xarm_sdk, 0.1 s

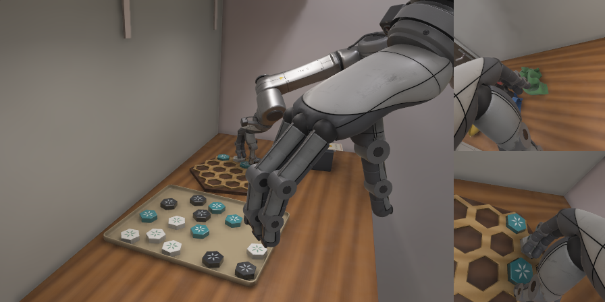R 346 -818 50, 0 0 -100, 9 -100 0, 48, tips 13 19 134, 25 83 135, 7 83 135, -11 43 71. L 613 5 351, 0 0 -100, -100 0 0, 104, tips 9 10 133, 25 -112 135, 6 -113 135, -11 -113 131. Base. Camera 793 254 514, -31 -88 -36, -95 32 4
right.set_servo_cartesian([346.3, -818.2, 50.1, 179.8, 0.2, 5.4])
right.set_gripper_position(392)
right.move_thumb(13.4, 18.9, 134.1)
right.move_index(25.4, 82.6, 135.3)
right.move_middle(6.9, 83.1, 134.9)
right.move_ring(-10.9, 43.2, 71.2)
left.set_servo_cartesian([613.1, 4.9, 350.8, 179.9, 0.1, -90.0])
left.set_gripper_position(850)
left.move_thumb(8.8, 9.9, 133.1)
left.move_index(24.9, -112.4, 134.9)
left.move_middle(6.5, -112.6, 135.3)
left.move_ring(-11.3, -113.2, 131.3)
base.move(0.0, 0.0, 0.0)

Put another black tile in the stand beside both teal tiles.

right.set_servo_cartesian([367.5, -800.6, 57.5, 179.9, 0.2, 10.9])
right.set_gripper_position(400)
right.move_thumb(13.7, 18.2, 134.1)
right.move_middle(6.9, 83.5, 134.9)
right.move_ring(-11.0, 43.2, 70.7)
left.set_servo_cartesian([613.3, 4.7, 350.7, 179.8, 0.1, -90.0])
base.move(0.1, 0.1, 0.0)
